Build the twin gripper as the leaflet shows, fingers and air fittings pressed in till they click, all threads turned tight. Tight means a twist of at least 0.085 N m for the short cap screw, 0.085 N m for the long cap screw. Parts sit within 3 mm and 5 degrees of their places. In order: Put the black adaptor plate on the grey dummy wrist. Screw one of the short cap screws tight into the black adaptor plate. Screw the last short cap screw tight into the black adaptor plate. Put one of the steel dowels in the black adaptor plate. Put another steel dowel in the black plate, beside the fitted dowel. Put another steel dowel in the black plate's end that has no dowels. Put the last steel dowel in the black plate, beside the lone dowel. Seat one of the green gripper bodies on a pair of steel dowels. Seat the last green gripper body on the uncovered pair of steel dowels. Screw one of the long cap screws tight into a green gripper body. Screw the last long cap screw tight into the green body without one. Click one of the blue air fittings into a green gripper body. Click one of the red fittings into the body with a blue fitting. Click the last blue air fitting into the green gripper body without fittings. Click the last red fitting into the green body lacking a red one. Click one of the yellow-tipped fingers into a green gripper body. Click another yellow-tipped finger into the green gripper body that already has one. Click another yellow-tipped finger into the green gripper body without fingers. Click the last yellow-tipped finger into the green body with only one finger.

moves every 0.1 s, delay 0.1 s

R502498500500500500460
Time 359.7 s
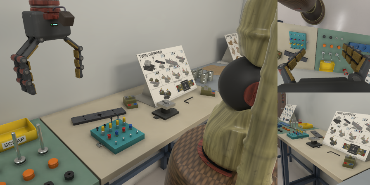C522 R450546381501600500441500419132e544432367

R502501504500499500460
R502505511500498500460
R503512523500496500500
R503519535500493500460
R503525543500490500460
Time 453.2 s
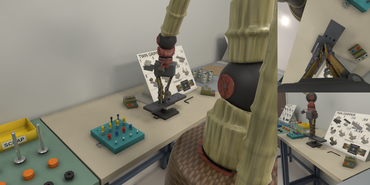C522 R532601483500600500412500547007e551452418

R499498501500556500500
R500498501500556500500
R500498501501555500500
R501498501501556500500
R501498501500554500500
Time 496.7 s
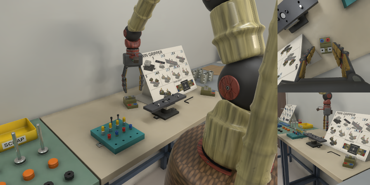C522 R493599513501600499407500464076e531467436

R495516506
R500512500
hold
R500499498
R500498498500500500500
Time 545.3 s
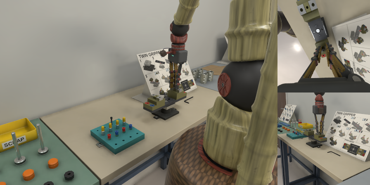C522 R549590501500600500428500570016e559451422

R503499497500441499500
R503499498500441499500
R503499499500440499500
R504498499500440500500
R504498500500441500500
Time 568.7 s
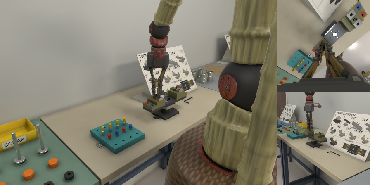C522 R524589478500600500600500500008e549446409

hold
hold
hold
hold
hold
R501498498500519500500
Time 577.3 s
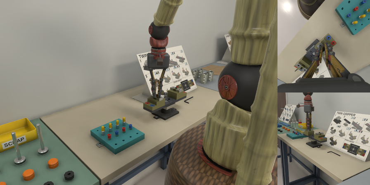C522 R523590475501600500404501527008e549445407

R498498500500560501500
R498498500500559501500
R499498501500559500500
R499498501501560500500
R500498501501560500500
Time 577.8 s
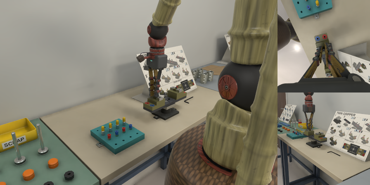C522 R522590476501600500480500598008e549445408

R501498501501559501500
R501498501500559501500
R502498501500560500500
R502498501500557500510
R502497500500540500507
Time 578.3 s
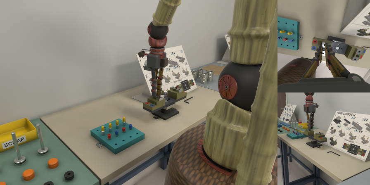C522 R522590477500600500569500572008e549446409

R501497499500521500500
R501497498
R501497498500502500500
hold
hold
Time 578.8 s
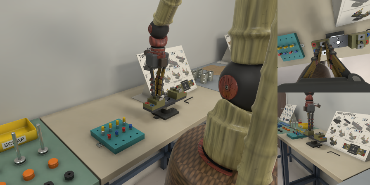C522 R523589477500600500582500558015e549446409

hold
hold
hold
R499498498500480500500
R498499497500460499500
R498499496501448499500
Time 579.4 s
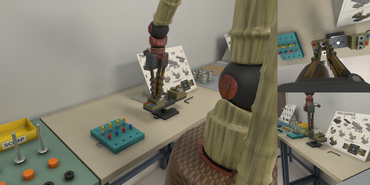C522 R522589477500600500562500578015e549446409

R499499495500444500500
R500498495500441500500
R501497496500441500500
R502498496500441500500
R502498496500440500500
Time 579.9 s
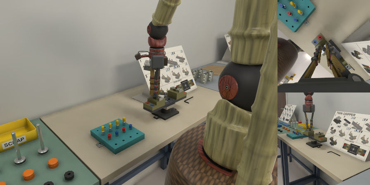C522 R522589475500600500472500596015e549445407

R502498496500440500500
R503498497500441500500
R504499498500441499500
R504499498500441499500
R503499498500440500500
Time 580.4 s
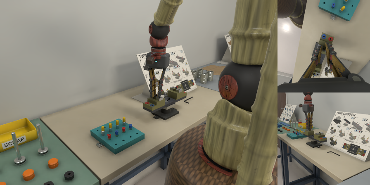C522 R524590475500600500400500509015e549445407

R503498499500440500500
R503498500500441499500
R503498501500441499500
R502499502500441500500
R502498502500441500500
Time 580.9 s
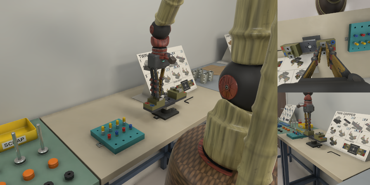C522 R525589475500600500438500422015e550445407

R502498502501440500500
R501498502501440500500
R500499501500441499500
R498498501500441499500
R497498502500440500500
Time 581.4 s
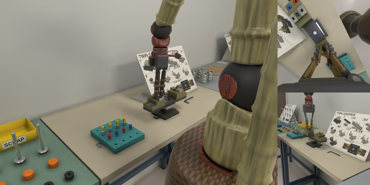C522 R525590477500600500541499409015e550445408

R498498501500444500484
R499499500500461500500
R500498499501479500500
R500498498501492500500
hold
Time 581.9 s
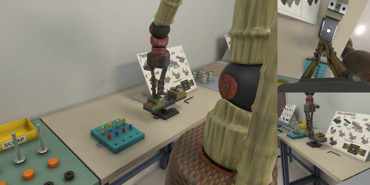C522 R524589478500600500591500458015e549445408

hold
R501499499500500500500
hold
hold
R502498499500519500500
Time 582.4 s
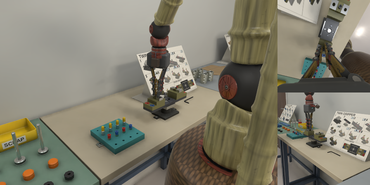C522 R524590477500600500591500459008e549445409

R502498498500540500500
R503498497500552500500
R503498496500557500500
R502498496500559501500
R502498496500559501500
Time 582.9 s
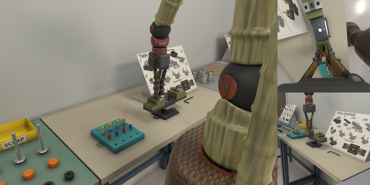C522 R525590477500600500533500406008e550445408

R501498496500559500500
R500498495500560500500
R500498496500560500500
R499498496500559501500
R499498496500559501500
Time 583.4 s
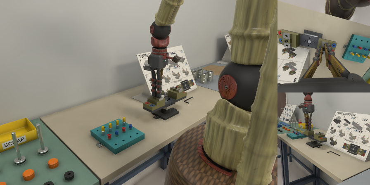C522 R524590475500600501424501435008e550445407

R498498497500560501500
R498498497499560501500
R498498498499559501500
R498498498500559501500
R498498499500560500500
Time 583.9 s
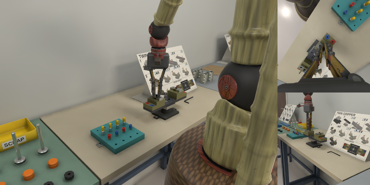C522 R523590475500600500404500527008e549445407

R498498500500560500500
R498498500500559501500
R499498501500559501500
R499499501500560500500
R500499501500560500500
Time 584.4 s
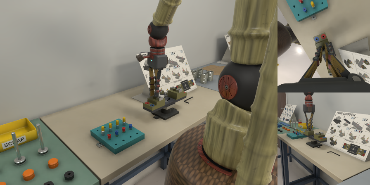C522 R522590476500600500491500600008e549445408

R501498501501559500500
R501498501501559500500
R502498501500556500510
R501498500500540500508
R501498499500521500500
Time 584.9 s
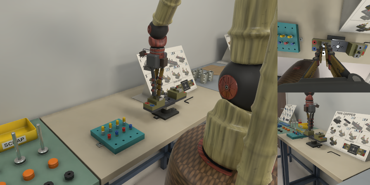C522 R523590477500600500577500563008e549446409

R500498499501508500500
hold
R500498498500500500500
hold
hold
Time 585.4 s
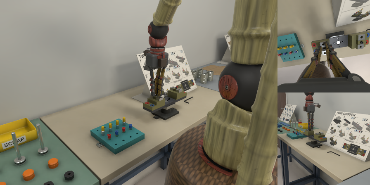C522 R523589477500600500582500558016e549446409

hold
R500498498500481500500
R499498497500461500500
R499498496500448500500
R499499496500443500500
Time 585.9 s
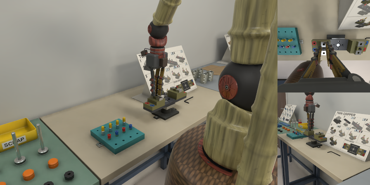C522 R522589477500600500546500589016e549446408

R500499495501441500500
R500498495501441500500
R501497496500441499500
R502498496500440499500
R502499497500440500500
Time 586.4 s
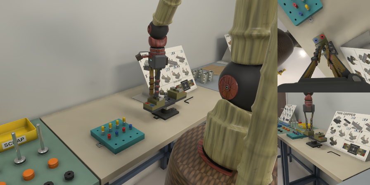C522 R522589475500600500443500582016e549445407

R503499497500441500500
R504498497500441499500
R504498497500441499500
R503498499500441500500
R503499500500440500500
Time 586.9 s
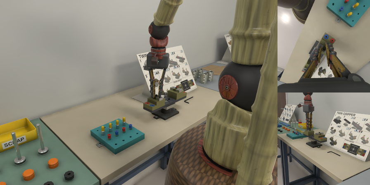C522 R524589474500600500401500487016e550445407

R503499500500440499500
R503498501500441499500
R503498501500441500500
R502498501500440500500
R501499502500440499500
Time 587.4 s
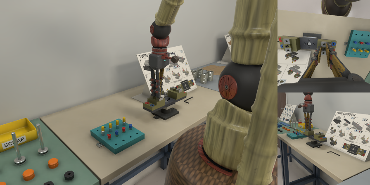C522 R525590475500600500456500410016e550445407

R500498503501441499500
R500498502500441500500
R499498501500441500500
R499499501500441500500
R498498501501444500484
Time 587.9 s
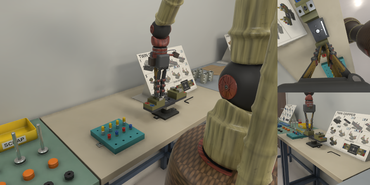C522 R525590477500600500559500419016e550445409

R498498500501460500500
R499498499500479500500
R500499498500492500500
hold
hold
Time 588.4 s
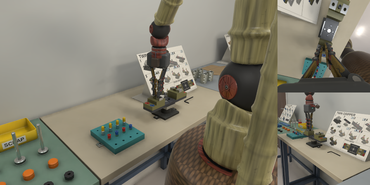C522 R524589478500600500591500458009e549445409

hold
hold
R501498498500519500500
R502499497500540500500
R503498497500552500500
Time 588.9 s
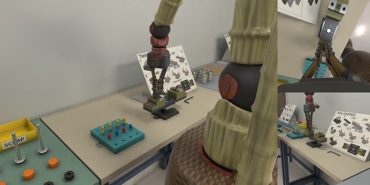C522 R524590477500600500581500442008e550445408

R502498496500556500500
R502498496500559500500
R501498496500559501500
R501499495500559501500
R500498495500560501500
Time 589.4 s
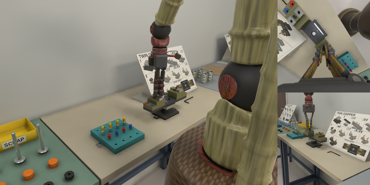C522 R525590476500600500490500400008e550445407

R499498496500560500500
R499498496499559500500
R498498497500559501500
R498498497500560501500
R498498498500560501500
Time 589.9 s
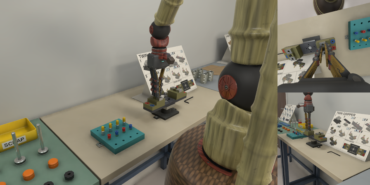C522 R524590475500600500404501474008e550445407

R498498498500559501500
R498498499500559500500
R498498499500560500500
R498498500500560501500
R499498500501559501500
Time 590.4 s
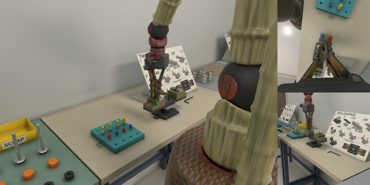C522 R522590475501600500425501566008e549445407

R499498501501559500500
R499498501500560500500
R500498501500560501500
R501498501500560501500
R501498501500559500500
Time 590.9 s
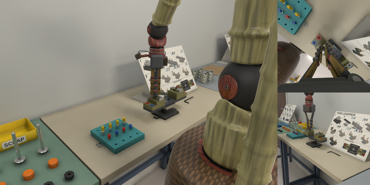C522 R522590477500600500524500597007e549445408

R502498501500556500510
R501498500500540500508
R501498499501521500500
R500498499501508500500
hold
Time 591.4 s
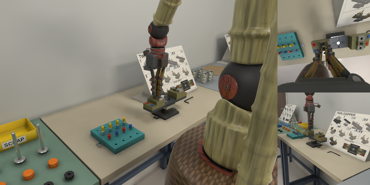C522 R523590477500600500582500558008e549446408

R500498499
hold
hold
hold
R500498498500481500500
R499498497500460499500
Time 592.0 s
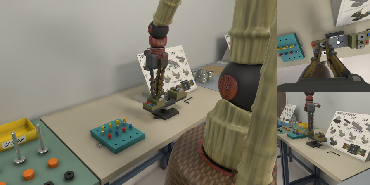C522 R523590477500600500576500565015e549446408

R498498496500448499500
R499498495500443500500
R500498495500441500500
R501498496500441500500
R501498496500441500500
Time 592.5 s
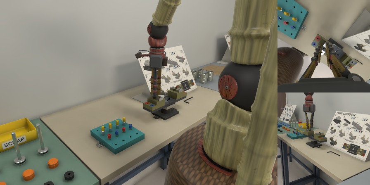C522 R522589476500600500483500599015e549445408

R502499496500441499500
R502499496500441499500
R503498497500440500500
R504498497500440500500
R504498498500441500500
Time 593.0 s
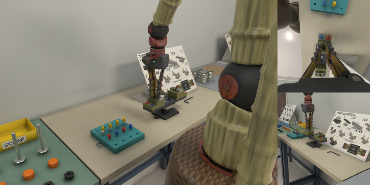C522 R523589475500600500409500541015e549445407

R503499498500441499500
R503499500500441499500
R503499500500440499500
R503498501500440500500
R503498501500441500500
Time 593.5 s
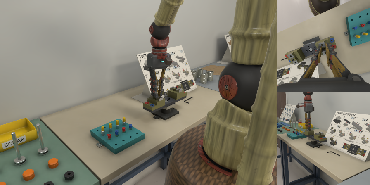C522 R525590475500600500422500438015e550445407

R502498502500441500500
R501498502500441499500
R500498502501440499500
R499499501501440500500
R499498501500441500500
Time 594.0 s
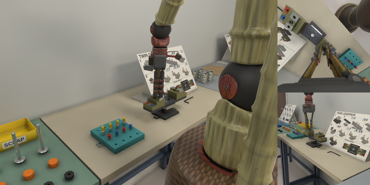C522 R525589477500600500520500402015e550445408

R499498501500441500500
R498498502500444500484
R499499500500460500500
R499498499501479500500
R500498498501492500500
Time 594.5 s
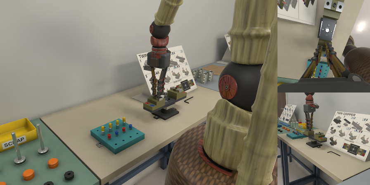C522 R524590478500600500590500456015e549445409

hold
hold
hold
hold
hold
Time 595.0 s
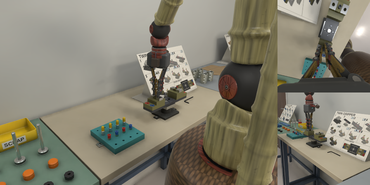C522 R524589478500600500591500458008e549445408

R501499498500518500500
R502499498500537500500
R503499497500549500500
R502499497500553500500
R502499496500555501500
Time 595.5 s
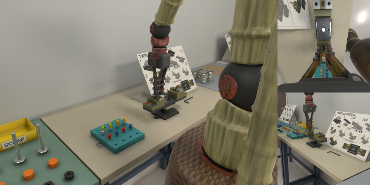C522 R525589477500600500555500417007e550445408

R502499496500555501500
R501499496500555501500
R501499496499556500500
R500499496499556500500
R499499496500556501500
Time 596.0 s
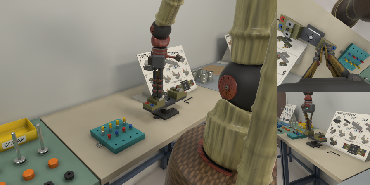C522 R525590475501600500449500414007e550445407

R499499496500555501500
R499499497500555501500
R498499497500556500500
R498499498500556500500
R498499498500556501500
